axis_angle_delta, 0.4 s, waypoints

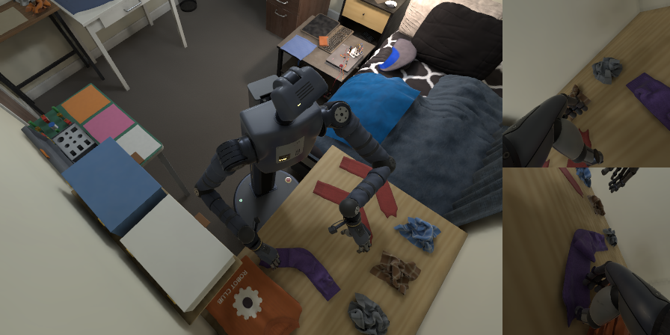R 424 -231 -4, 27 -16 -95, 66 75 6, 40, tips 14 19 124, 21 75 125, 4 74 126, -13 75 121, -28 77 109. L 516 119 122, 0 0 -100, -97 -26 0, 80, tips 15 1 125, 21 -94 126, 4 -94 125, -13 -94 122, -28 -94 107. Base. Camera 553 -333 1310, -41 15 -90, 41 91 -3

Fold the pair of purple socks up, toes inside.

right position: 0.0 -0.1 -0.3; rotation: 0.63 0.77 0.06 0.2; gripper: 0.3; thumb: 0.3 2.8 -0.7; index: 0.0 -1.4 -0.3; middle: 0.1 -0.9 -0.3; ring: 0.0 -0.8 0.0; little: 0.0 -0.6 0.0
left position: 0.1 0.0 0.0; rotation: 0.41 -0.33 -0.85 0.6; gripper: 8.0; thumb: 0.0 0.0 0.0; index: 0.0 0.1 0.0; middle: 0.0 0.1 0.0; ring: 0.0 0.0 0.0; little: 0.0 -0.2 0.0
base: 0.0 0.0 0.1
